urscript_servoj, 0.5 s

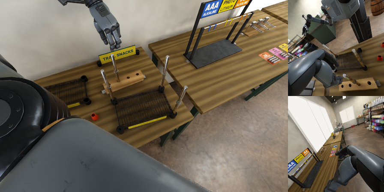R joints -9 41 47 131 -115 76 -114, 466 -345 410, 59 61 -53, 72 -70 0, 96, tips 17 -13 122, 29 106 123, 6 107 125, -18 107 121. L joints 97 101 -97 100 144 -85 -94, 455 379 300, 2 1 -100, 27 96 1, 32, tips 17 -23 123, 26 -71 125, 6 -71 124, -13 -40 66. Torso joints 752. Base. Camera 111 33 642, 47 25 -85, 47 -88 0
servoj([-0.1574, 0.7199, 0.8226, 2.2940, -2.0004, 1.3238, -1.9872]) # right
rq_move(0) # right
set_thumb([0.017, -0.013, 0.122]) # right
set_index([0.029, 0.106, 0.123]) # right
set_middle([0.006, 0.107, 0.125]) # right
set_ring([-0.018, 0.107, 0.121]) # right
servoj([1.6882, 1.7662, -1.6952, 1.7487, 2.5065, -1.4871, -1.6345]) # left
rq_move(170) # left
set_thumb([0.017, -0.023, 0.123]) # left
set_index([0.026, -0.071, 0.125]) # left
set_middle([0.006, -0.071, 0.124]) # left
set_ring([-0.013, -0.040, 0.066]) # left
set_torso([0.752])
set_base([0.000, 0.000, 0.0000])

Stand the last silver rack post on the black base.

servoj([-0.1578, 0.7192, 0.8225, 2.2933, -2.0003, 1.3232, -1.9884]) # right
servoj([1.6572, 1.7332, -1.7994, 1.7567, 2.4951, -1.3751, -1.7183]) # left
rq_move(169) # left
set_thumb([0.018, -0.023, 0.123]) # left
set_middle([0.006, -0.072, 0.124]) # left
set_base([0.000, 0.000, 0.0001])
